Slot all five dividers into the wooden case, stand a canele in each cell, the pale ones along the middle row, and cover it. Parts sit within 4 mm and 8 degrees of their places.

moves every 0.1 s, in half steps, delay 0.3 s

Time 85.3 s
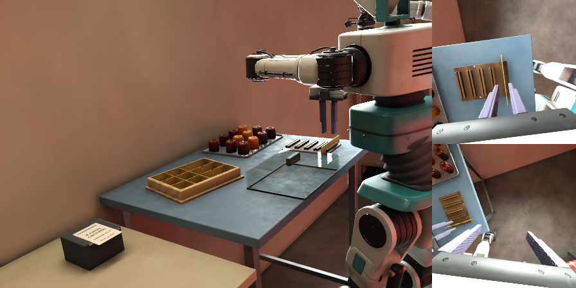C516 R648568676500600500589500545128e716516648 L599612630499600500580500440026e532540592

L500500500
hold
hold
L500502500
L500510500
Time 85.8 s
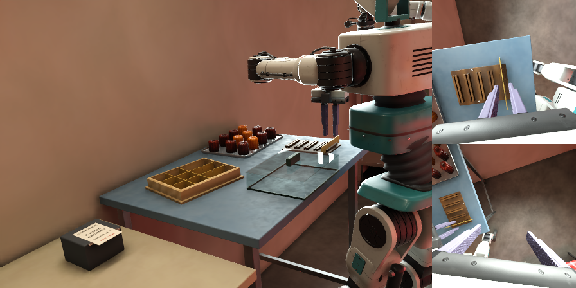C516 R648568676500600500589500545128e716516648 L599615630500600500580500440026e534541593

L498520499
L497530500
L499534502
L500532500
L500524500500502500500
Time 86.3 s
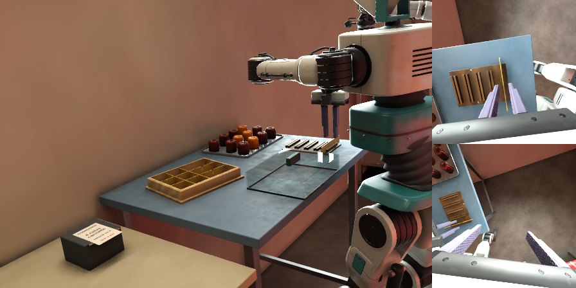C516 R648568676500600500589500545128e716516648 L599616630500600500580500440026e534543593

L500512500
hold
hold
L498500499500500500474
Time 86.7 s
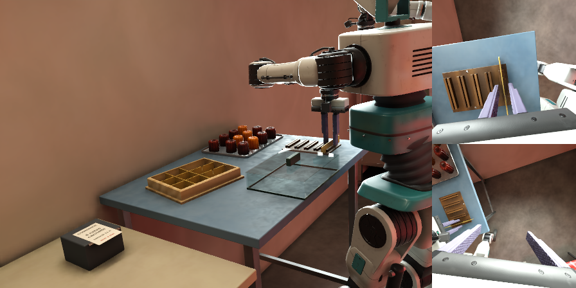C516 R648568676500600500589500545128e716516648 L599624630500600500579500439026e534546593

hold
hold
hold
hold
hold
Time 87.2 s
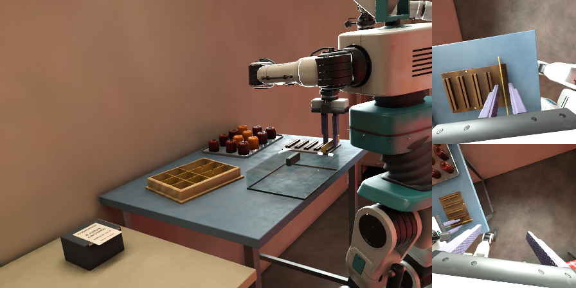C516 R648568676500600500589500545128e716516648 L599624630500600500579500439023e534547593

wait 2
L500488500
L500472500
L497446500500498500500
L490428497500496500500
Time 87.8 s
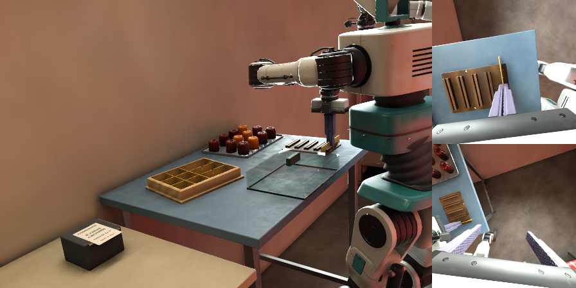C516 R648568676500600500589500545128e716516648 L599624630500600500579500439001e534547593

L459436484498486499500
L428456471498476499500
L410478465498470499500
L404494462497468500500e429492431
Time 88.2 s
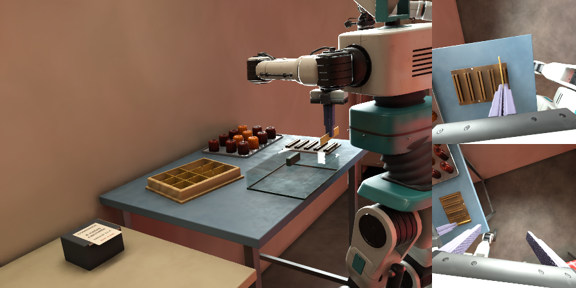C516 R648568676500600500589500545128e716516648 L598613630500600500580500440001e533541593

L404500462497468500500e436494427
L402502461497468500500e438496418
L401502460497468500500
L401500463497466500500
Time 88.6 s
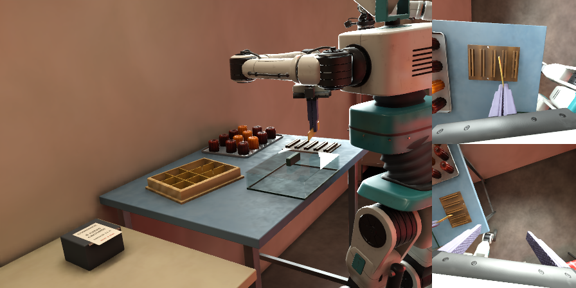C516 R648568676500600500589500545128e716515648 L579607623501600500591499459001e517538579

L404500462497468500500
L404500462497468500500
L402500461497468500500
L402500461497468500500
